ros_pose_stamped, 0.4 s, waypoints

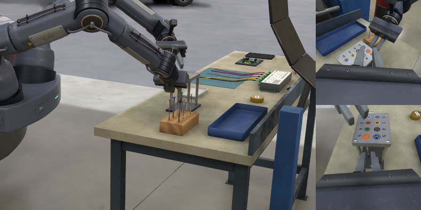R 579 189 92, 10 82 -56, 99 -12 0, 12. L 571 247 164, 38 -82 -42, -91 -42 0, 20. Base. Camera 799 -1608 565, -15 95 -29, 99 17 3
right_pose: {position: {x: 0.5786, y: 0.1888, z: 0.0916}, orientation: {x: -0.661, y: -0.585, z: -0.353, w: 0.310}}
right_gripper: {position: 0.0122}
left_pose: {position: {x: 0.5706, y: 0.2468, z: 0.1643}, orientation: {x: 0.711, y: -0.455, z: 0.452, w: 0.288}}
left_gripper: {position: 0.0196}
base: {forward: 0.0000, left: 0.0000, turn_left: 0.000}

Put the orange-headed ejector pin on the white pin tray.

right_pose: {position: {x: 0.5819, y: 0.2135, z: 0.0610}, orientation: {x: -0.661, y: -0.584, z: -0.354, w: 0.311}}
left_pose: {position: {x: 0.5798, y: 0.2275, z: 0.1478}, orientation: {x: 0.712, y: -0.455, z: 0.452, w: 0.288}}
base: {forward: 0.0000, left: 0.0001, turn_left: 0.000}
